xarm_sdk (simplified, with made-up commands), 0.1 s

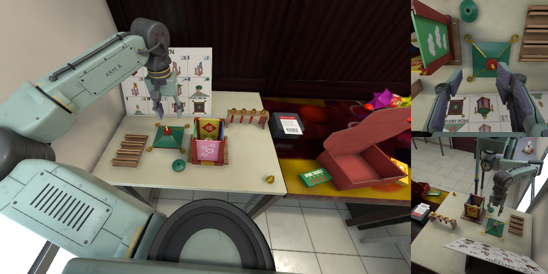R 639 166 172, 0 0 -100, -1 100 0, 58. Base. Camera 232 5 546, 63 4 -78, 7 -100 0
arm.set_servo_cartesian([638.9, 165.8, 172.1, -179.8, -0.2, -179.5])
arm.set_gripper_position(413)
base.move(0.0, 0.0, 0.0)

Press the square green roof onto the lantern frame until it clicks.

arm.set_servo_cartesian([655.6, 197.7, 142.7, -180.2, 0.2, -179.5])
arm.set_gripper_position(425)
base.move(-0.1, 0.0, 0.0)
